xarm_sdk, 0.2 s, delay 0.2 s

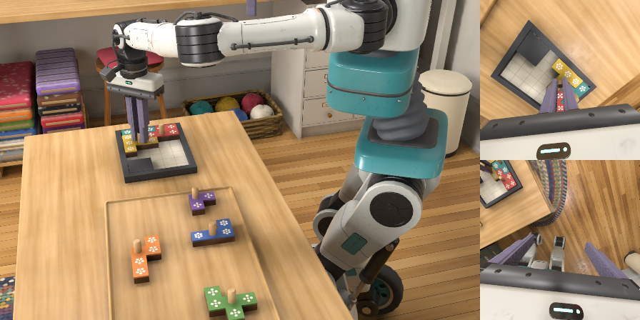R 358 -105 291, 0 0 -100, 0 -100 0, 128. L 556 232 41, 0 0 -100, 100 -8 0, 13. Base. Camera -88 1368 767, 27 -80 -53, -95 -32 0
right.set_servo_cartesian([357.9, -104.5, 290.6, -179.9, 0.0, 0.0])
right.set_gripper_position(850)
left.set_servo_cartesian([555.7, 231.8, 41.0, 180.0, -0.2, 85.3])
left.set_gripper_position(85)
base.move(0.0, 0.0, 0.0)

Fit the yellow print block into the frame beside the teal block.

left.set_servo_cartesian([555.7, 231.8, 41.5, 180.0, -0.2, 85.3])
left.set_gripper_position(151)
base.move(-0.1, -0.1, 0.0)
